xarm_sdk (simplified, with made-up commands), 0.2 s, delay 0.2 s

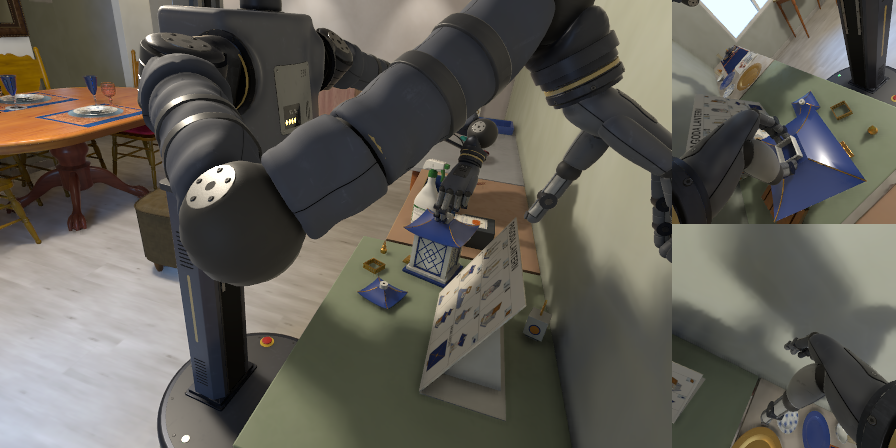R 593 -228 435, 0 0 -100, 100 0 0, 96, tips 15 -12 123, 21 106 124, 4 106 125, -13 107 122, -28 104 102. L 398 293 173, -1 0 -100, 21 98 -1, 30, tips 15 -25 124, 23 -70 125, 6 -70 125, -10 -43 57, -21 -41 52. Base. Camera 482 -662 607, -33 82 -47, 91 40 6
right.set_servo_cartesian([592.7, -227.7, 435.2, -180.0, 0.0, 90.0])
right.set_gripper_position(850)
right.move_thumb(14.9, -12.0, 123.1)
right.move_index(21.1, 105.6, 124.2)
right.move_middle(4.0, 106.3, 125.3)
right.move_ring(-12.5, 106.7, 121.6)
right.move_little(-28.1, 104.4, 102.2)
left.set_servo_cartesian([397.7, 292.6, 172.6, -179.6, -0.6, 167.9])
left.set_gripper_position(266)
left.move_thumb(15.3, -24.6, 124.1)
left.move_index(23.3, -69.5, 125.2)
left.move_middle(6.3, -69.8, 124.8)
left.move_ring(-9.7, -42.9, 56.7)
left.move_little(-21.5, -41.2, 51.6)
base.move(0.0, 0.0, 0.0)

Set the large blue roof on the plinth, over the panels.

right.set_servo_cartesian([592.6, -227.8, 435.3, -180.0, 0.0, 90.0])
left.set_servo_cartesian([397.8, 292.6, 165.5, -179.7, -0.6, 167.9])
left.set_gripper_position(134)
left.move_thumb(18.2, -49.4, 116.1)
left.move_index(21.7, -55.6, 121.5)
left.move_middle(5.9, -60.8, 122.0)
left.move_ring(-10.7, -42.9, 55.6)
left.move_little(-21.5, -42.2, 50.6)
